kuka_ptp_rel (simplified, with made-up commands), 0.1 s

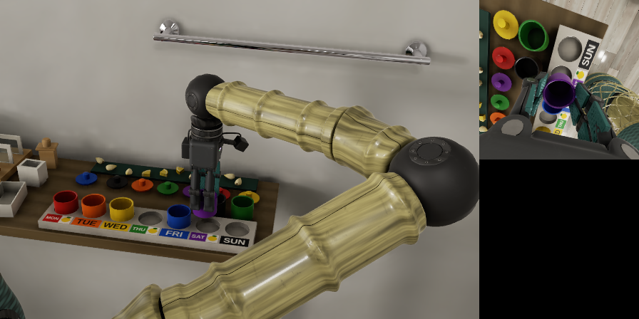R joints 136 56 54 119 -67 -82 -38, 617 -274 98, 1 1 -100, -100 -2 -1, 51. Torso joints 419. Camera -300 -463 714, 87 11 -49, 16 -99 5

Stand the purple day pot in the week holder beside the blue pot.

PTP_REL {A1 -0.35, A2 0.33, A3 -0.58, A4 0.31, A5 -0.72, A6 0.62, A7 -0.07}
GRIP(47.5)
